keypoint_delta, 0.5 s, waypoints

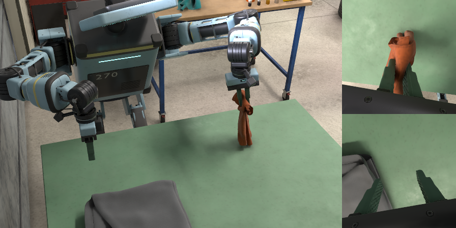R -264 927 1075, 2 100 -9, -24 9 97, 61. L 267 897 1312, 18 98 1, -98 18 -6, 14. Base. Camera 1091, 0 59 81, 100 0 0

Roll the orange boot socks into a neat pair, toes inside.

R500500500 L448508495513499503503499503 B500500500
